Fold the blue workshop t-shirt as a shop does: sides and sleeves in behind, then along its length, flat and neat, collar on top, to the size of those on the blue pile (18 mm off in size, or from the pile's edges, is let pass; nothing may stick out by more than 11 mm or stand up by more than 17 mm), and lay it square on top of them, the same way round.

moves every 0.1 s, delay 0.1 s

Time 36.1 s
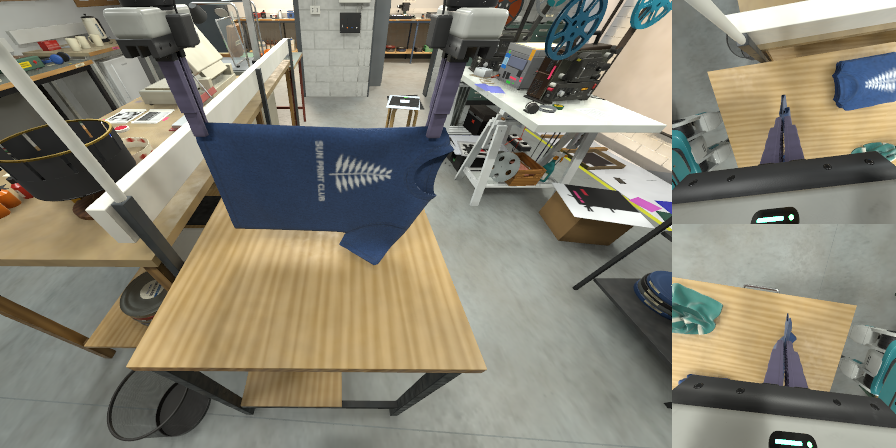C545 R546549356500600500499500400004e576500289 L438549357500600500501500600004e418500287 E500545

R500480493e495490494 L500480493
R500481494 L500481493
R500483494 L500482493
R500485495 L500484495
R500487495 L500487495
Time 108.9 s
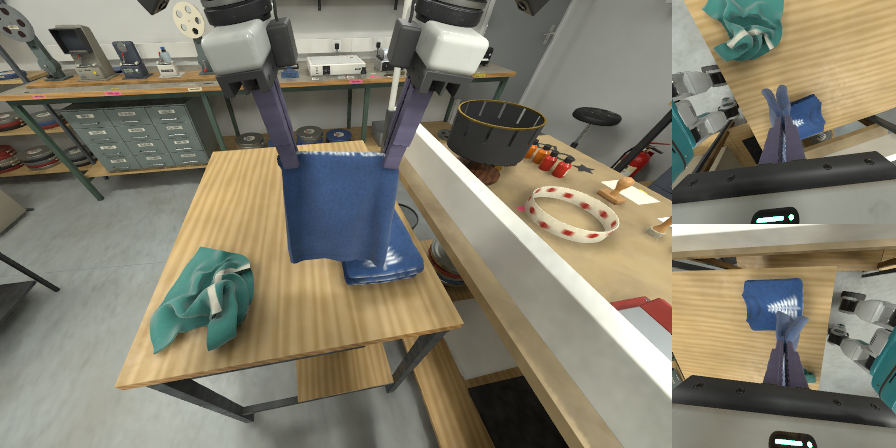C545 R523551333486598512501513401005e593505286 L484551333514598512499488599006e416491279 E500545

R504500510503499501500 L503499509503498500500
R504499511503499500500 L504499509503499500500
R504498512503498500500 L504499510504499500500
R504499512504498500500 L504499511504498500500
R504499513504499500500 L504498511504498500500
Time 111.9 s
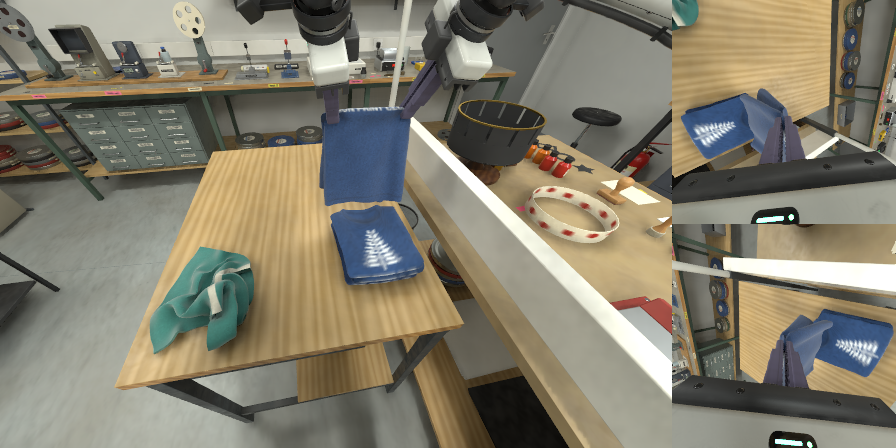C545 R538549379478584550514554417005e597513287 L500549372505583555486446583006e440492286 E500545

R502499509503499501500 L503499508503499501500
R503499508503499501500 L503500507502499500500
R503500507 L502500506502499500500
R502500506502500500500 L501500505502499500500
L501499503
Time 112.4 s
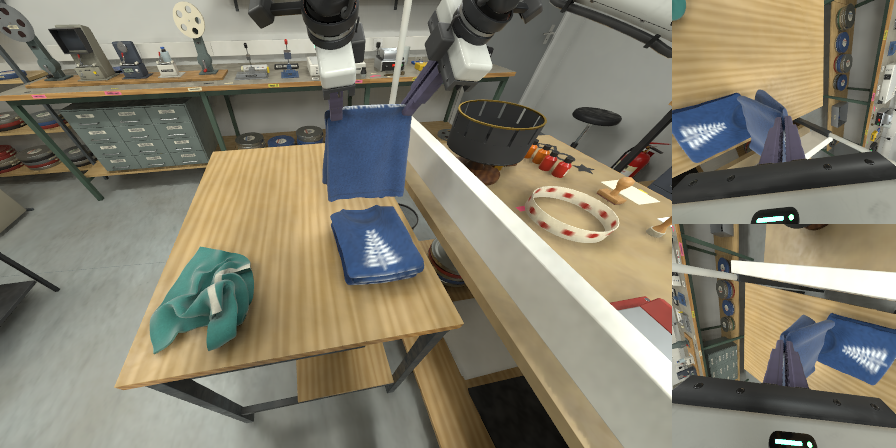C545 R539549383476581553515557419005e597514288 L501549376503581558485443581006e443493286 E500545

L501499501501500500500
hold
hold
hold
hold
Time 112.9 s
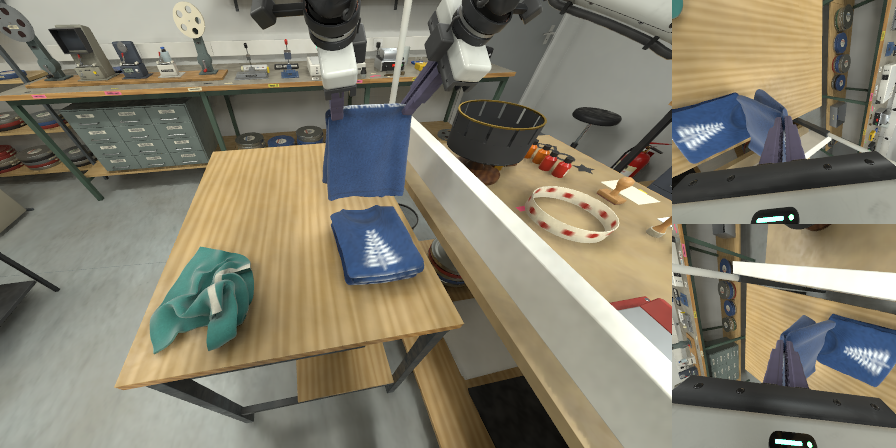C545 R539549383476581554515558420005e597515288 L502549376503581558485443580006e443493286 E500545

hold
hold
hold
hold
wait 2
R501501504 L500501504
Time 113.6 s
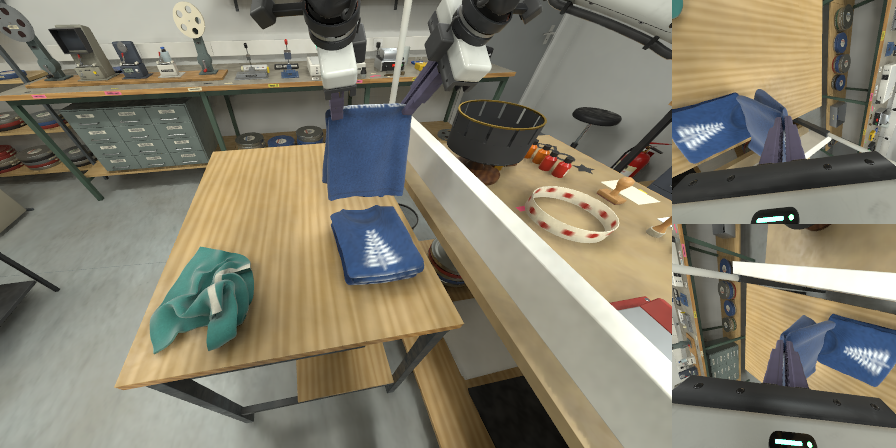C545 R539549383476581554515558420005e597515288 L502549376503581558485443580006e443493286 E500545

R501503507 L501503507
R500505508 L500505508
R499504508 L499504509
R498504508 L499504509501501500500
R498505509 L499505508
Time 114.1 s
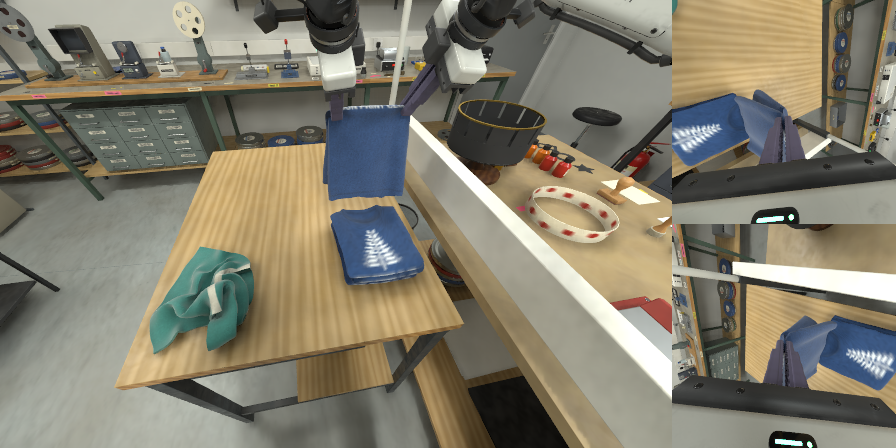C545 R539551387476581553515557420005e595516290 L502550380503581558485443581006e445496289 E500545

R499506509 L498506508
R499506508501500500500 L498506509501499501500
R499506508 L498507508
R498507508501500500500 L499507508502500500500
R498508508 L498507508
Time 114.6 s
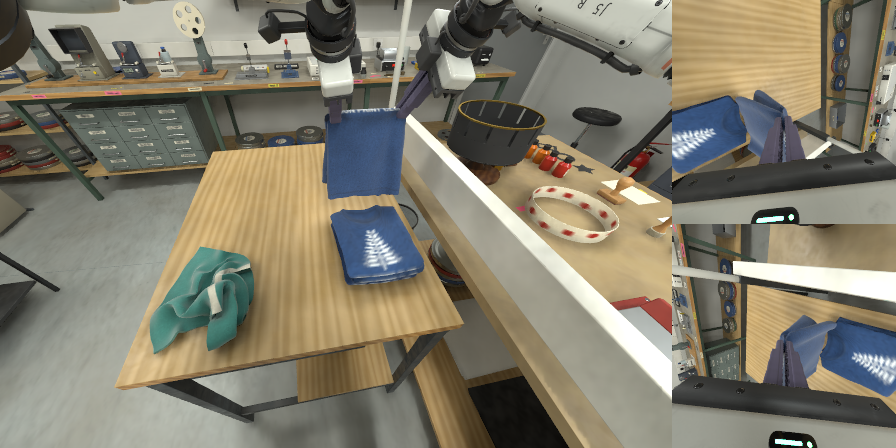C545 R539554391476581554515558420005e591518292 L501554384503581559486442580006e446500291 E500545

R499509507501500500500 L498508507
R499509507 L499509507
R499510507501500501500 L499510508
R498511507 L498511508501500500500
R499512507502500500500 L499512507502500500500
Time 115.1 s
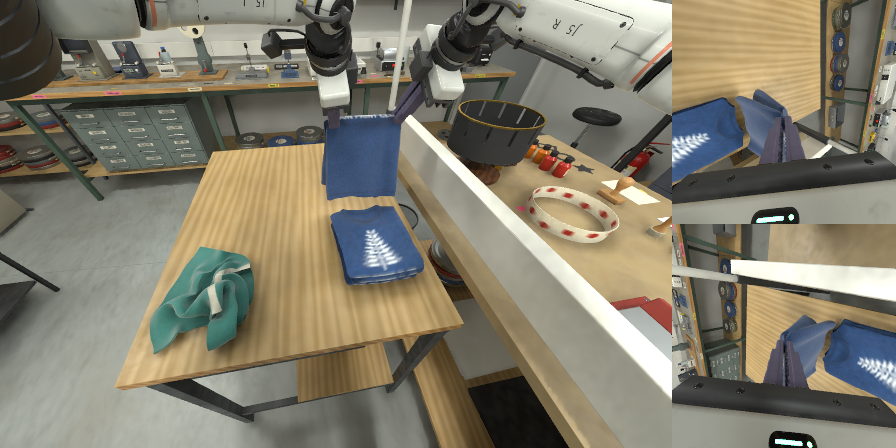C545 R538560395475580555514559420005e589521294 L500559389503580560486441580006e447504293 E500545

R499512506 L499512506
R499512505 L500513504
R500513503 L500513502
R500513500 L500513500e502501501
R501514497 L500514498
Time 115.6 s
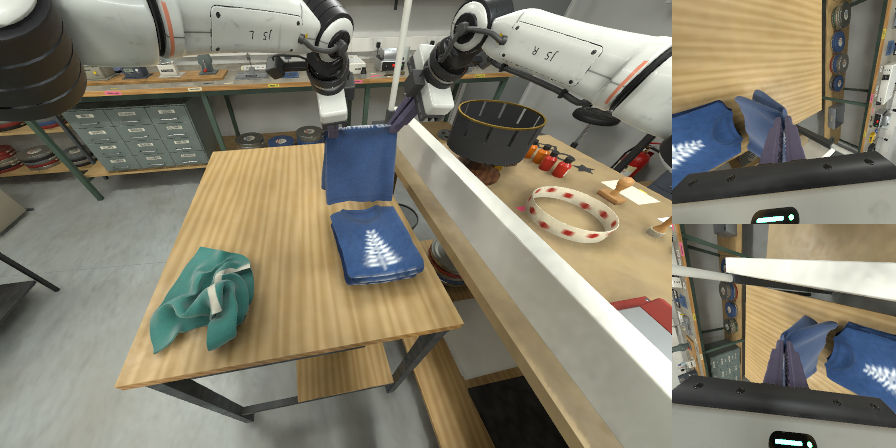C545 R537567398476579556514560421005e589525295 L500567391503579561486440579006e447506294 E500545

R501514495 L501513495
R501510493 L501510494
R502506492 L501506492
R502503490 L502503490
R502502488 L502501488
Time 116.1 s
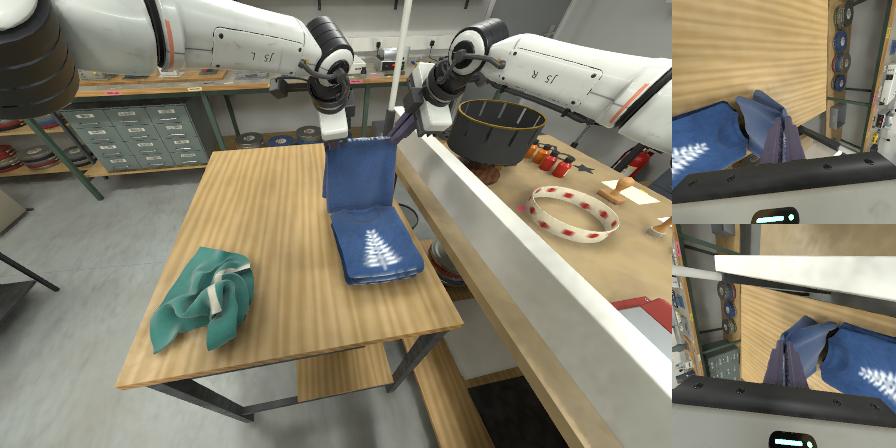C545 R538572394476579556514560421005e595526293 L500572388503579561486440579006e446505293 E500545

R502501486 L502501486
R503500486 L502501485
R503500485 L502501485
R503501485 L503501486
R503502486 L503501487
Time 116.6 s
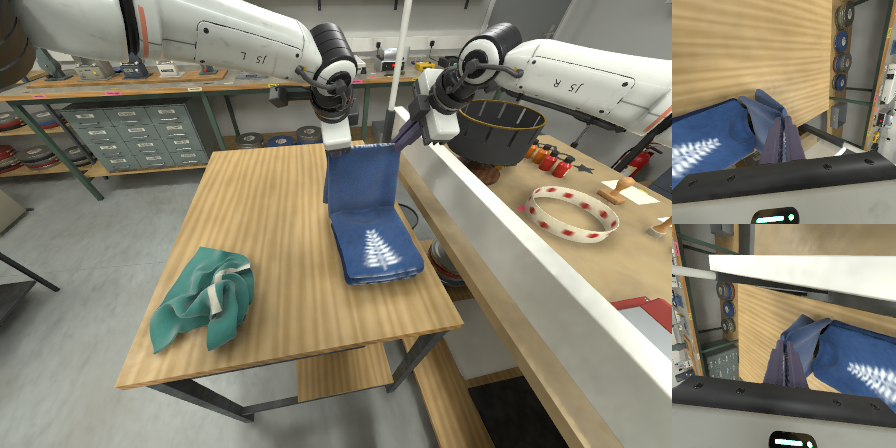C545 R539573387476579556514560421005e602526289 L501573380503579561486440579006e444500291 E500545

R502502487 L502501487
R502502488 L502501488
R502502488e509497493 L502502488
R502502489500499500500e508495493 L502502488
R502501489e508499494 L502502489
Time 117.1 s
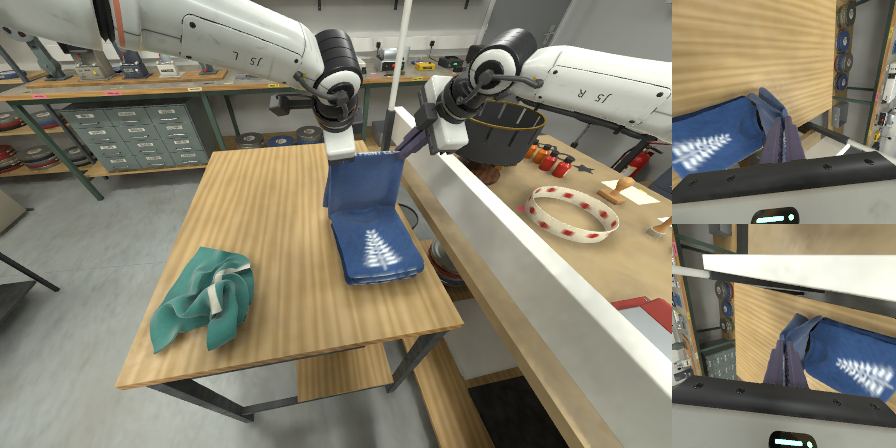C545 R541574379476579556514560421005e607525285 L503574373503579561486440579006e443496289 E500545

R502502489 L502502490
R502502490 L502502490
R502502490 L502502490
R502502490 L501502490
R502502491 L501502491
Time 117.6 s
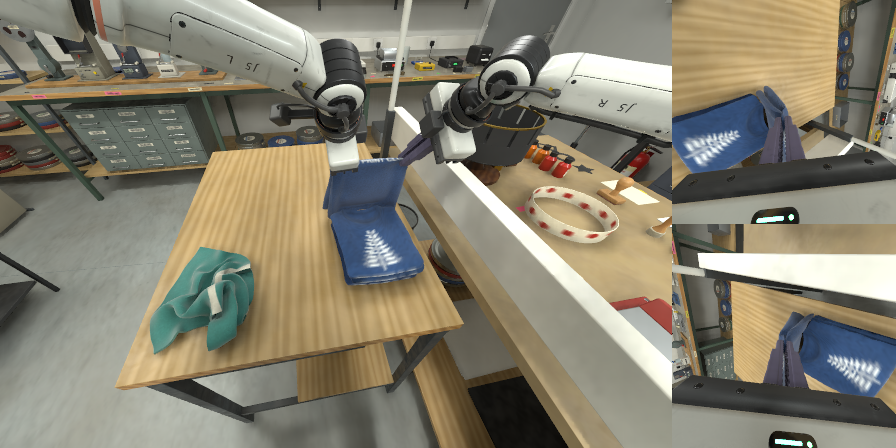C545 R542575374475579556515560421005e611526282 L504575367503579561486440579006e443494287 E500545

R502502492 L501502492
R502502492 L502502492e504495495
R501502493 L502501493
R501501496 L501500496
R500500499
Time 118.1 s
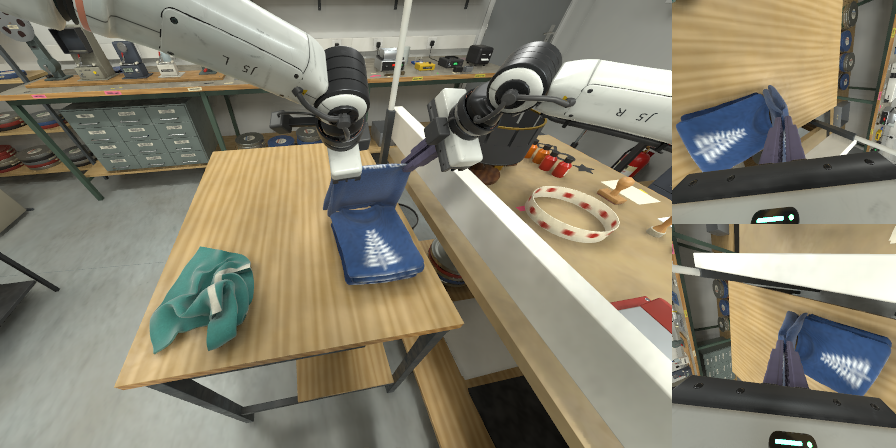C545 R543576370475579556515560421005e613526280 L505576363503579561486440579006e444492285 E500545

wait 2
L500500500
hold
R500500499 L500501499
R500502497 L501503496
R501504494501501500500 L502504493
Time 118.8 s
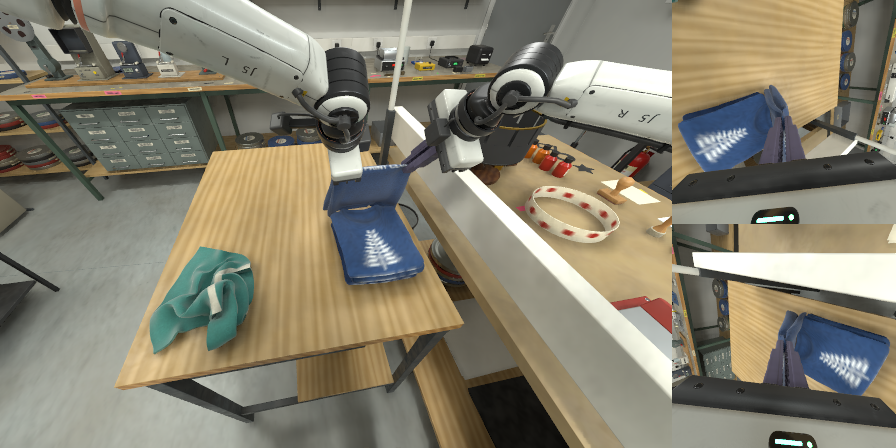C545 R543577369475579556515560421005e614526279 L505577362503579561486440579006e444492285 E500545

R502506492 L503505492
R502507491500500500500 L502506491
R501507490499500500500 L502508490
R501508489 L502508490
R502509489 L501508490
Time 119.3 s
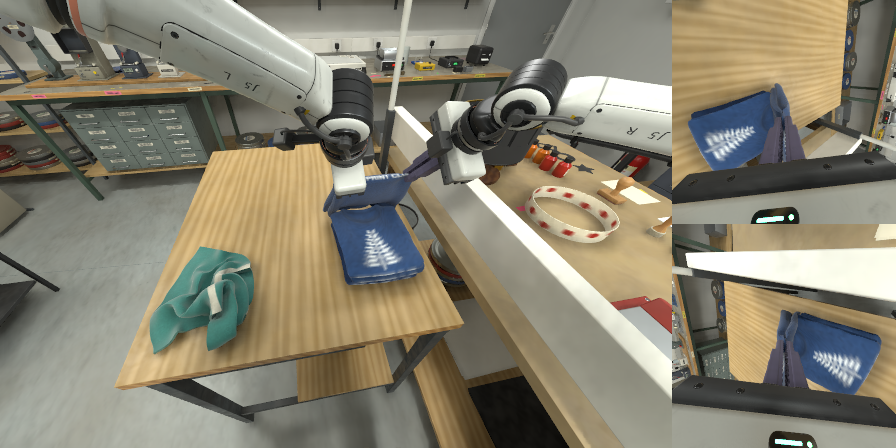C545 R544580364476579556514560421005e617527277 L506581357503579561486440579006e446491284 E500545

R502509489 L501509489499500500500
R502509489499500500500 L502510488
R502510488 L503510488
R503511488e505500494 L502511489
R503511488 L502511489499500500500
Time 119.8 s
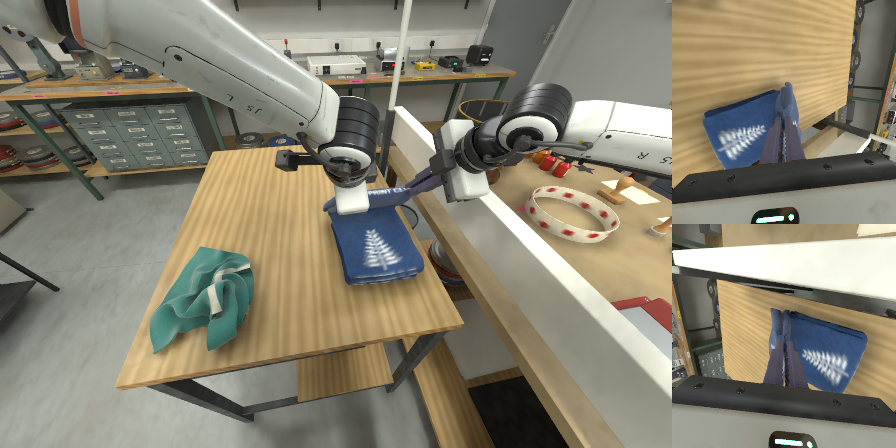C545 R545586357476580555514559420005e620529274 L507586350503580560486441579006e448491284 E500545

R502510488 L502511488
R502511489499499500500 L502511488
R502512489 L502512488
R502512488499500500500 L503512488
R502512488 L503512489499500500500e503505504
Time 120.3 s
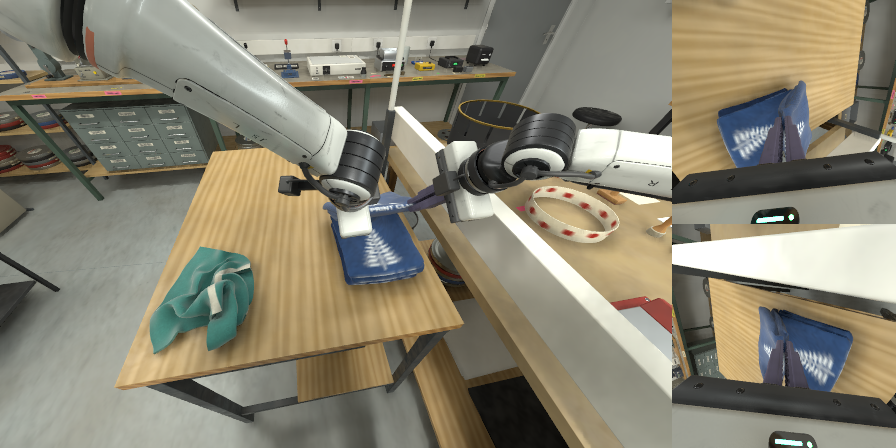C545 R546592351476581554514558420005e623531270 L508593344503580559486441580006e451491284 E500545

R502512489 L502512489e498509508
R501512490 L501512490e499508506
R501512490499500500500 L501511490
R502511490 L502511490
R502510490 L502511490499500500500
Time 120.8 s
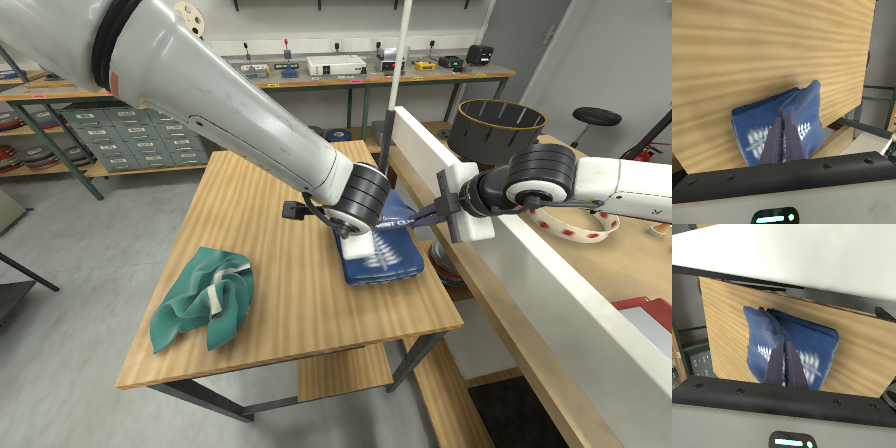C545 R547599345476581553514557419005e625534268 L509599338503581559486442580006e452495287 E500545

R502510491 L502511491
R501510491499500499500 L502510492
R501510492 L501509492
R501509493 L501508493e499507505
R501508493 L501508493499499499500e496510508
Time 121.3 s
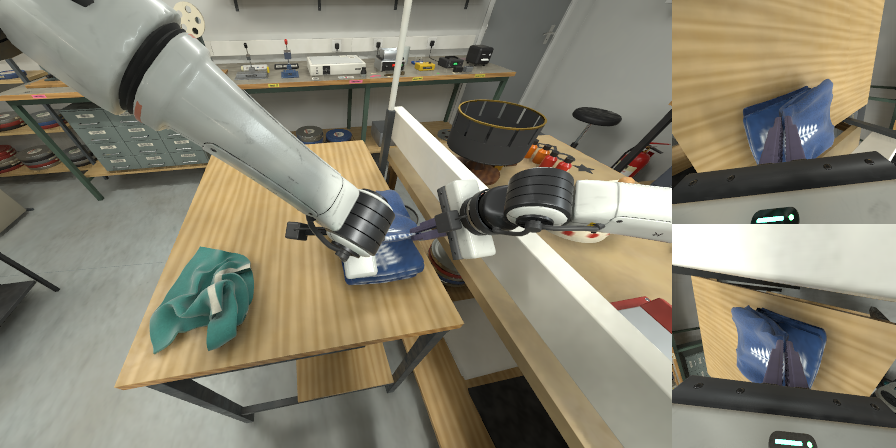C545 R548605340477582553514556419005e626536266 L510605334503582558486443581006e454498288 E500545

R501507494 L501508494e497509507
R501504497 L501504497500500500500e499505503
L500501499
hold
hold
R500500500
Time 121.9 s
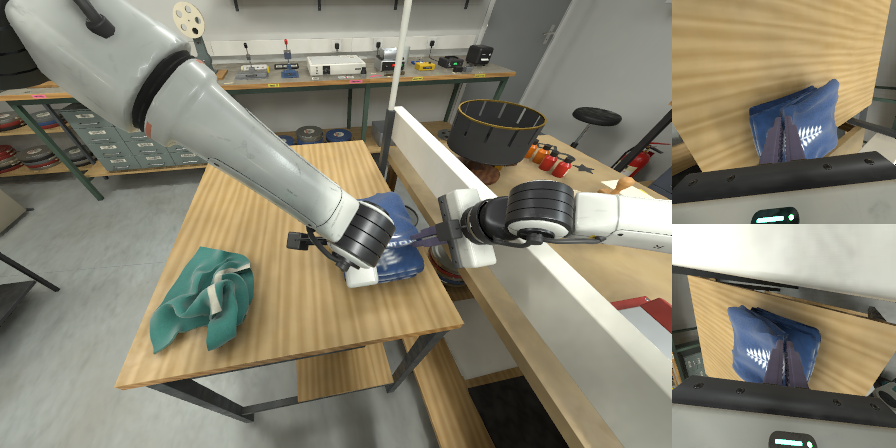C545 R548606339477582553514556419005e627537265 L510607332504582557485444582006e453500290 E500545

hold
R500501499 L500501499
R500503497500499500500 L500502498
R501505496 L500503497
R501505496 L500504496501500500500
R501504495 L500505496
R501504495 L501505495501500500500
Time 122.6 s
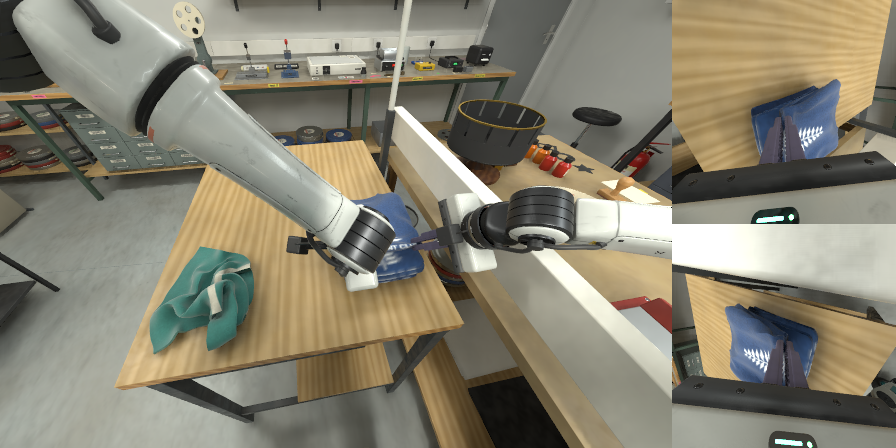C545 R548608337476582552515556419005e628538264 L510608330504582558485443581006e454501290 E500545

R501505495501500500500 L501505494
R501506494 L501505494501500500500e501507504
R501505494 L501505494e499510506
R501504495501500500500 L501505495e499509505
R501504494 L502504495501500500500e501507503
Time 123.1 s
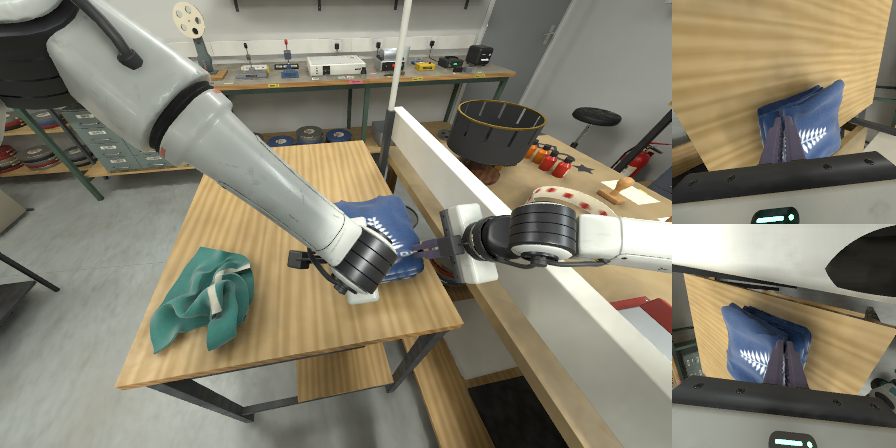C545 R549611334476581553515557419005e629540262 L511612327504581558485443581006e454505292 E500545

R501504494501500500500 L501503494
R501504495 L501503494501500500500
R501503496 L501503496
R501502497 L500503497
hold
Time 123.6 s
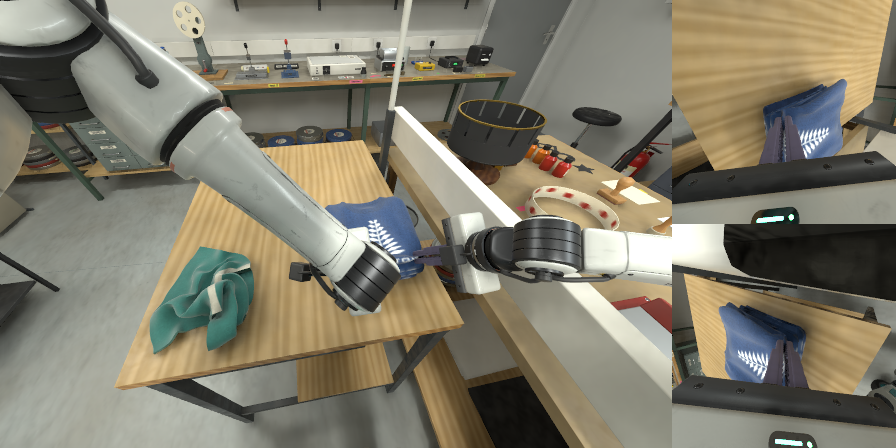C545 R549613332476580554515558420005e630541260 L512613325504580560486441580006e456506293 E500545

R500501499500500500500
hold
R500501500500500500515 L500501500500500500514
R501500500500500500510 L500500499500500500509
R501500499500500500517 L500500499499500501516
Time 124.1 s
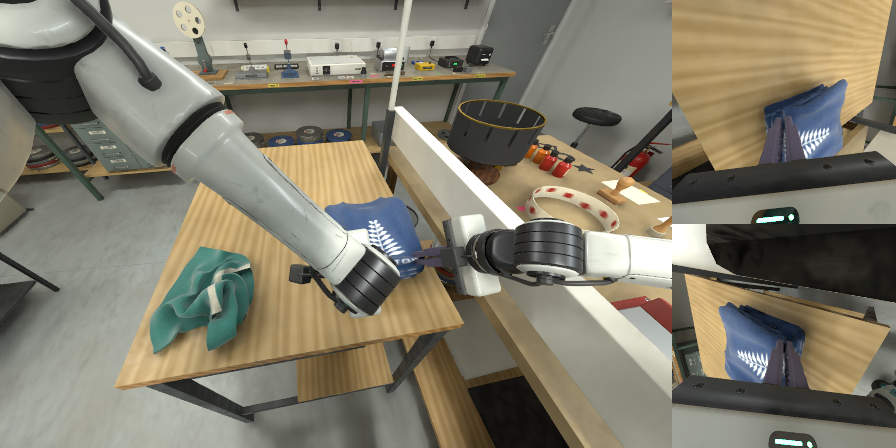C545 R549613331476580555514559420005e630541260 L511613325504580560486441579006e456506293 E500545

R500499499 L500500499
R500498499500500500508 L501500498500499500522
R500498499 L501499498499499500500
R501498498499500500500 L500498498498500500524
R500497498498499499500 L500498498498500499500
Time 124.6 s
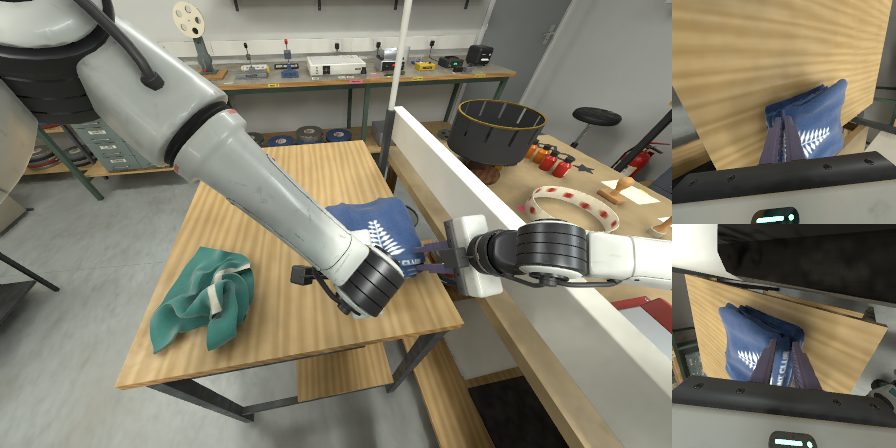C545 R550613331476580555514558420028e630541259 L512612324503581559486442580006e456506293 E500545

R500497498497499499500 L500498497498500499500
R501497496496500500500 L501496495496500499500
R502494492494501499503 L502493492494500499500
R502492490493500498500 L501492490493500499500
R502492489493500499500e498489501 L501492490493500499500
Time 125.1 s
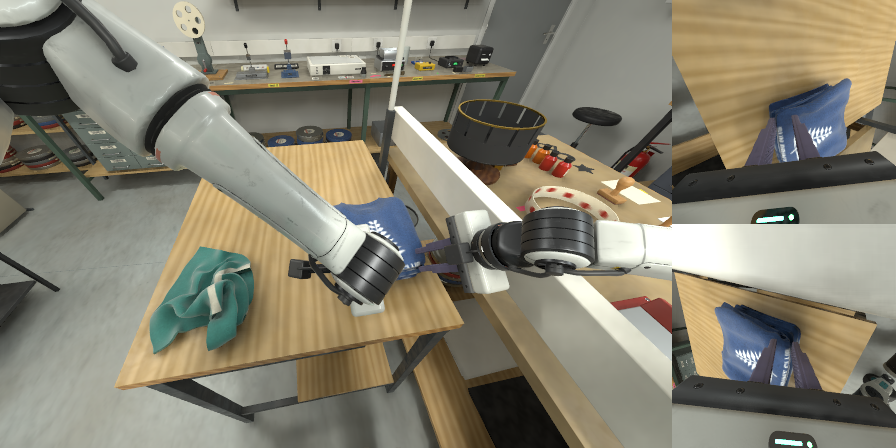C545 R550610328477585548515551416028e630538260 L512610321504585553485449584030e451504292 E500545

R503492489493500499500e499489500 L502492489493500499500
R502491489492500498500e499492502 L502491489492500499500
R502488493492500498500 L500488493492500499500
R502483500493500498500 L498483500492500499500
R502480504493500497500 L496480503492499500500
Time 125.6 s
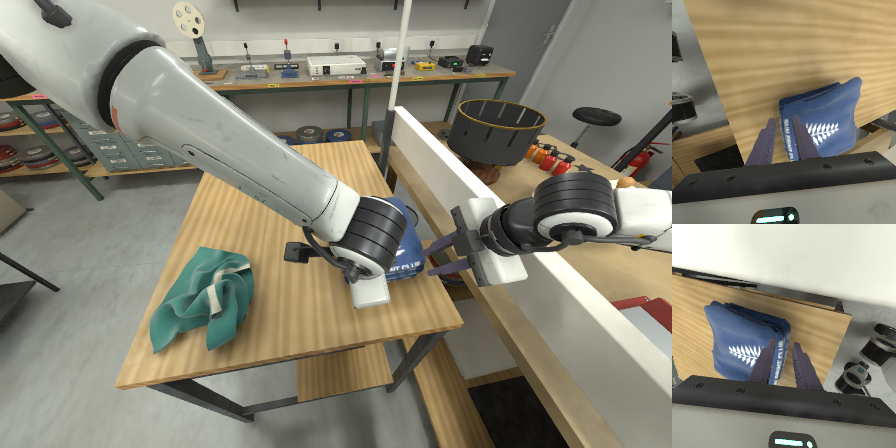C545 R551604323480591535517539409031e629533261 L512604316506592540484462591030e444501292 E500545

R502479505493501497500 L496479503492499500500
R502479505493501497500 L497479503493500500500
R502479505493500497500 L497479504493500500500
R502482508494500497500 L495482507494499500500
R502487513496500498500 L494487511495499501500e493499500
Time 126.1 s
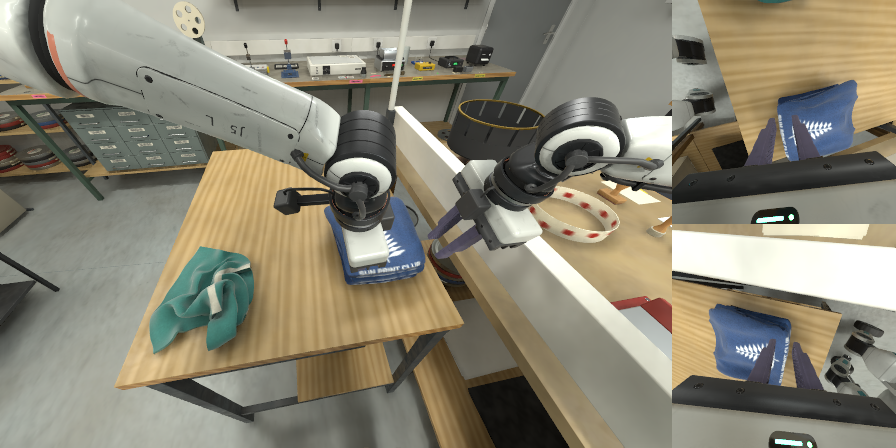C545 R553593325484596524518526405031e625528266 L511593318506596528483474595030e437501291 E500545

R502491515496500498500 L493491514496500501500
R502491516497501498500 L493491514497500501500
R502491516498501499500 L492491514497500500500
R502490516498500499500 L493491514497500500500
R502490516497500498500 L493491514497499501500
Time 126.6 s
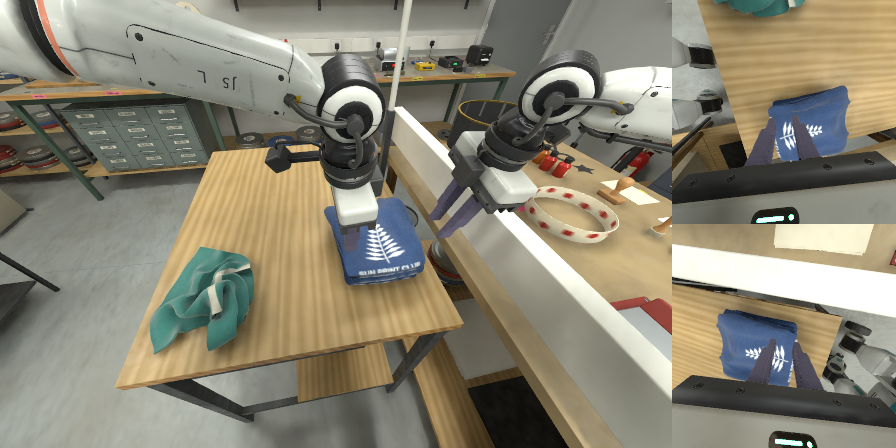C545 R554587334488598516518518403031e618524274 L506587325505598519483482597030e433503292 E500545

R502491516497500498500 L493491515497499501500
R502491516498500498500 L493491515497500500500
R502491516498500498500 L493490514497500500500
R502490516497500498500 L493490513497500500500
R502490516497500499500e485492510 L493491514497500501500
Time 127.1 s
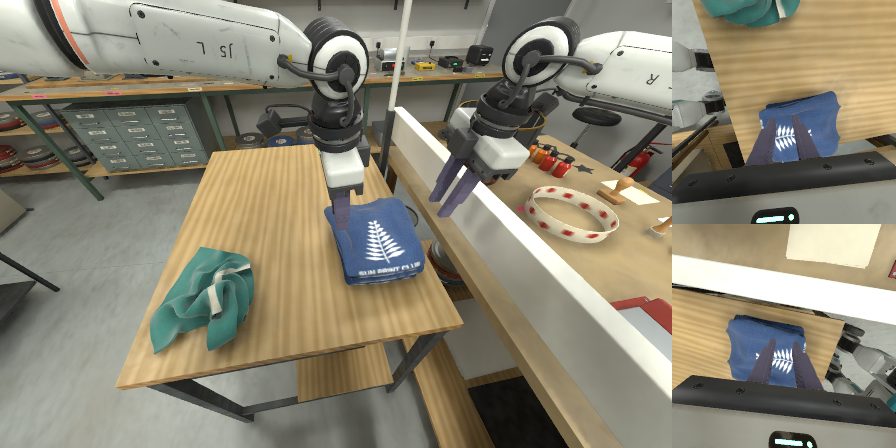C545 R555582343491599511518512402031e610521281 L503582333504599513482488598030e432505293 E500545

R502491516498500499500 L493491514497500501500
R503491515498501498500 L493490514497500500500
R502493511498501498500 L495493510498500500500
R500497505 L498498505
R500500501
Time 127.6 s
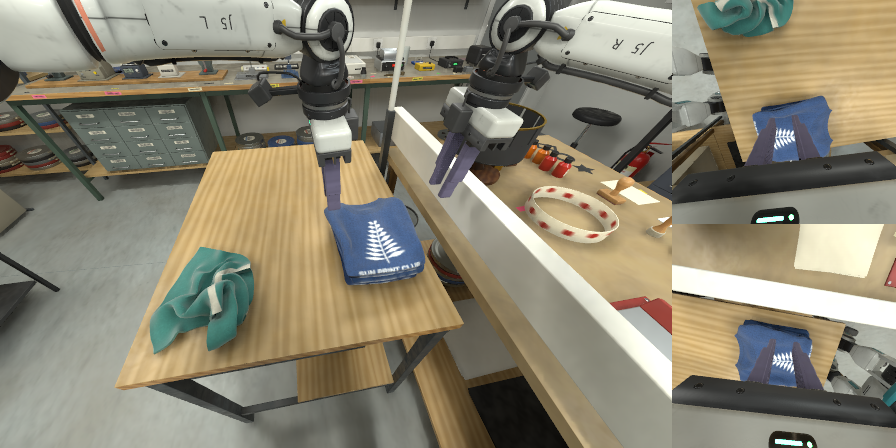C545 R556577350494600505518507402031e604518285 L499577340504600508482493598030e434506294 E500545

hold
R500500500500500500503 L500500500500500500503
R500501502500497500500 L500501501500502501500
R499504504501494499500 L500503503500505501504
R498506505502492499500 L500505506501509501500
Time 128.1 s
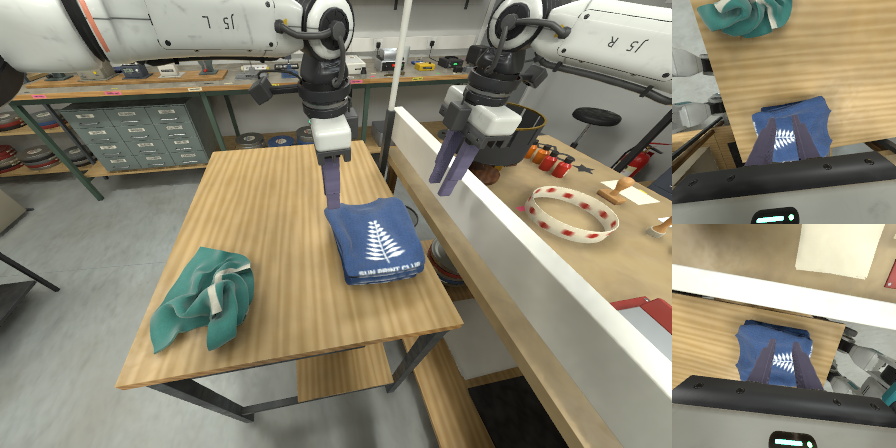C545 R556577351494600506521507402031e603519286 L499577340503600508485493599030e434507295 E500545

R497506506502490499500 L499506507501511502500
R497506507501488498500 L499507507501511502500
R498508508501487498500 L499508508501513502500
R498509508502487498500 L499509509501514502500
R497509508502486498500 L499509509502514503500
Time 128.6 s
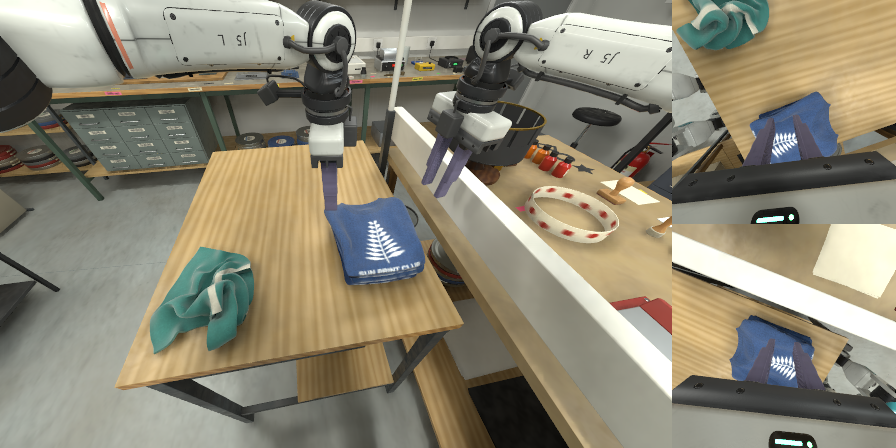C545 R555581354495600507542509410034e600521288 L499581344502600509508491599034e436511296 E500545

R496509509502485498500 L499509509502515503500
R496510510503484497503 L499509509501516502503
R496510510503484497500 L499510510501517503500
R496510510502484498500 L499510511502517503500
R497510511502483498500 L499510511502517503500
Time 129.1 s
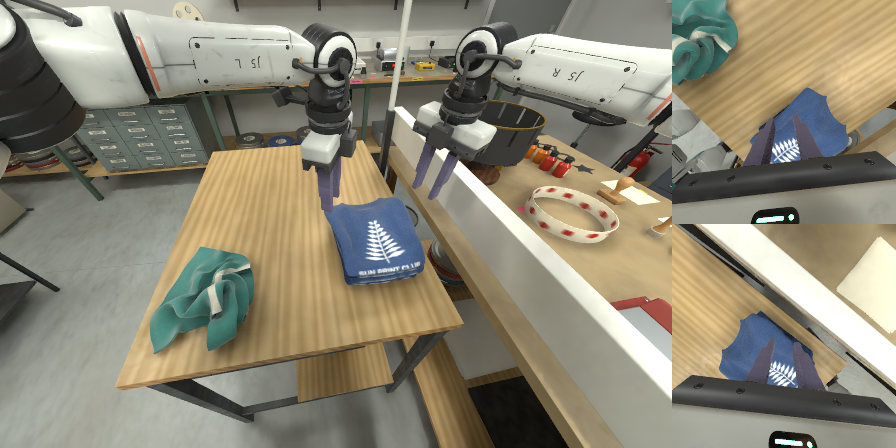C545 R552587360497599510567509427034e597524291 L498587350499599511538490592037e438515298 E500545

R496510511503482497500 L499511511502518503500
R496510511503483497500 L499511511502518503500
R496511510502483497500 L499510510502518503500
R496511510502483498500 L499510511502517503500
R496510511503483498503 L499511511501517503503
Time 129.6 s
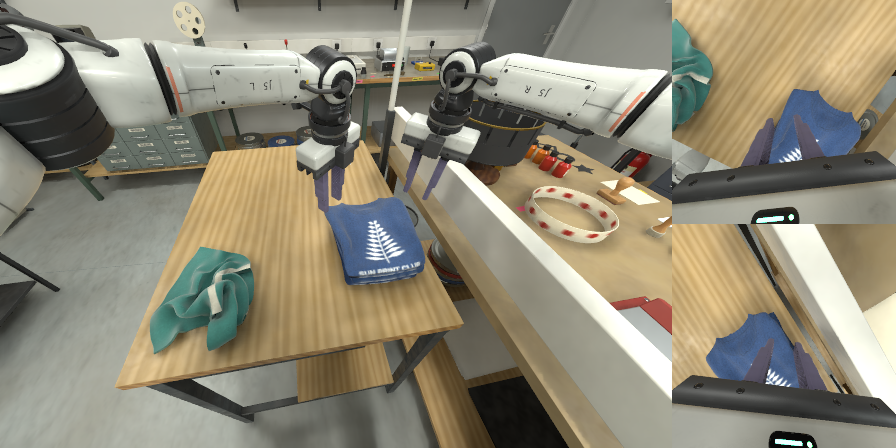C545 R550593365498599514588508454037e593528294 L498592356498599515568490573037e440520299 E500545

R496510511503483497500 L500510511501517503500e505504500
R495510510502484497500 L500509510502517502500e502504501
R496509509502485498500 L499509510502516502500
R496509509502485498500 L499510510501515503500
R496509509503485498500 L500509509501515503500
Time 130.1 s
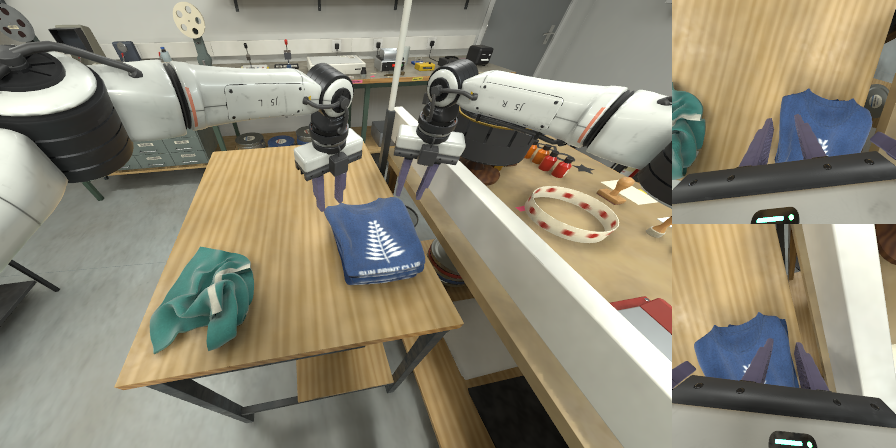C545 R548598371498599517599505484040e589531296 L497598362499598518588493547040e443524300 E500545

R497508509502486498500 L500508508502514502500
R497507508502488498500 L499507508502513502500
R496507507502489498503 L499507507501512502500
R498506506502490498500 L500506506501510502503
R498506505501491499500 L500505506501509502500
